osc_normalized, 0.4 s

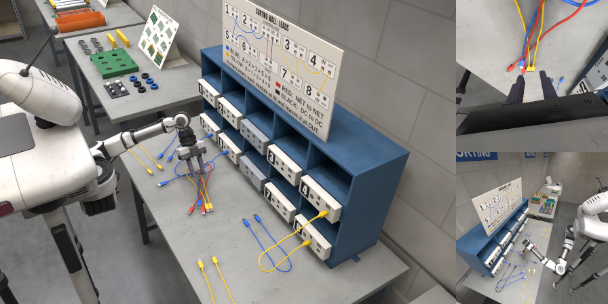R 651 137 116, 3 -50 -87, 100 3 1, 32. Base. Camera 153 -964 1173, 39 68 -62, 87 -50 0

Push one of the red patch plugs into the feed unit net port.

[-0.206, -0.239, -0.108, 0.016, 0.000, -0.819, 0.42, 0.000, 0.000, 0.000]
